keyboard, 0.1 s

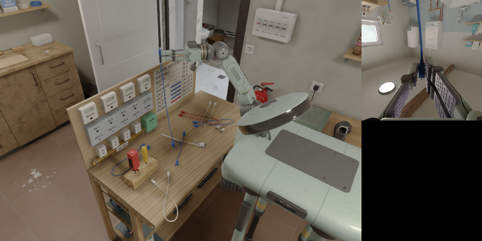R -62 437 1011, -98 0 -19, 19 0 -98, 13. Base. Camera 1919, 1 62 79, 100 -1 0

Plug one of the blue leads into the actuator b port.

> x13
